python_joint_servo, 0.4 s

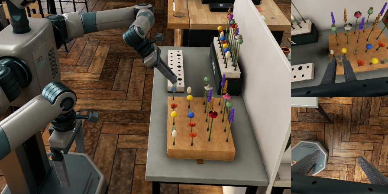R joints 103 83 -82 133 -74 104 -127, 378 -424 186, 0 0 -100, 0 -100 0, 128. L joints 91 32 -82 125 54 -100 92, 637 119 185, 64 6 -76, 9 -100 0, 20. Torso joints 585. Base. Camera 715 -1048 926, -14 80 -58, 99 16 -1
right.servo_j([1.791, 1.448, -1.423, 2.328, -1.295, 1.814, -2.223])
right.gripper.move(0.128)
left.servo_j([1.584, 0.564, -1.434, 2.173, 0.951, -1.745, 1.599])
left.gripper.move(0.020)
torso.move(0.585)
base.move(0.000, 0.000, 0.000)

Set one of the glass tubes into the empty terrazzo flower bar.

right.servo_j([1.791, 1.448, -1.423, 2.327, -1.295, 1.814, -2.224])
left.servo_j([1.627, 0.879, -1.360, 2.241, 1.054, -1.645, 1.382])
left.gripper.move(0.017)
